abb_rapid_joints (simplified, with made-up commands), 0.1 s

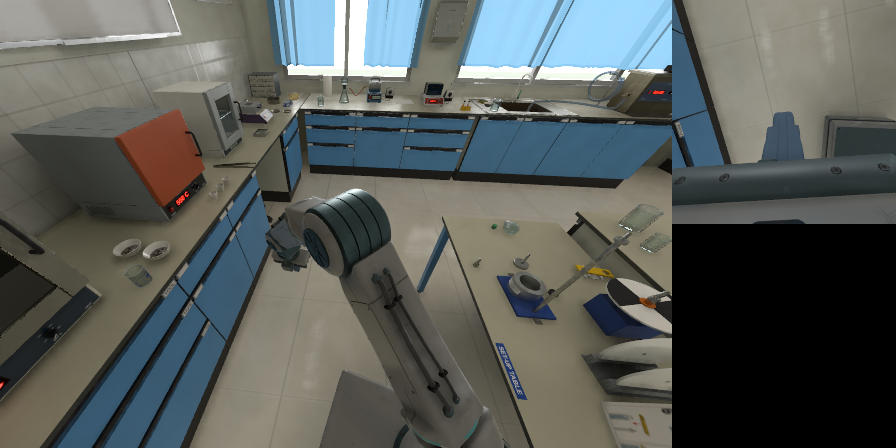R joints -58 42 -1 94 -17 35 64, 415 474 189, 25 4 -97, 12 -99 -1, 0. Torso joints 565. Base. Camera 1 178 843, 70 25 -67, 34 -94 0
MoveAbsJ [-57.7,42.3,-0.9,93.7,-17.4,35.4,64.0], v10, fine, tool0;
g_MoveTo 0.0;
Set_torso [564.9];
Set_base [0.0,0.0,0.0];

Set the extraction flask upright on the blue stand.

MoveAbsJ [-57.3,42.5,-0.7,93.5,-17.2,35.4,63.6], v20, fine, tool0;
Set_base [3.2,0.0,-0.2];
